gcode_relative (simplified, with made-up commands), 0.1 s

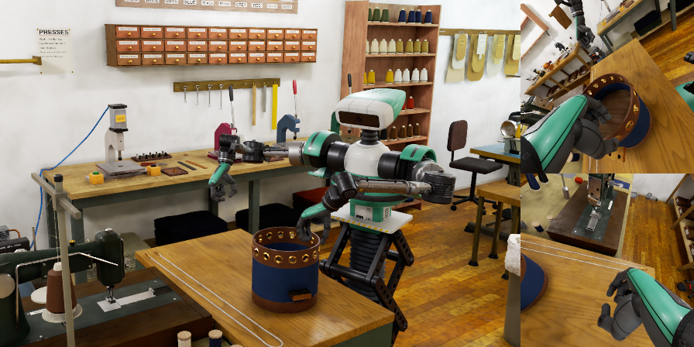R 481 -317 1097, -15 43 -89, 85 -40 -34, 6, tips 18 32 106, 18 62 108, 6 43 74, -10 40 66, -21 39 59. L 547 117 1082, 0 0 -100, -1 100 0, 34, tips 15 -22 125, 21 -72 125, 4 -71 125, -13 -71 121, -27 -74 109. Base. Camera 1899 1003 1708, -75 -61 -25, -64 77 2

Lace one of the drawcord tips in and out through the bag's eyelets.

T2 G91 G1 X-0.5 Y0.1 Z5.1
